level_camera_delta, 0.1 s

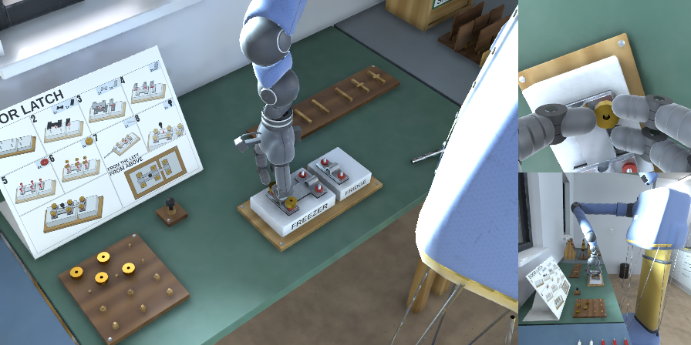R 40 1036 996, 0 100 0, -27 0 96, 12, tips 0 -19 159, 15 15 160, -15 17 161. Base. Camera 1111, 1 71 71, 100 -1 0

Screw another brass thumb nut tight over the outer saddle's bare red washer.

R501500500500500500488t500506496i500495497m500494496 B500500500
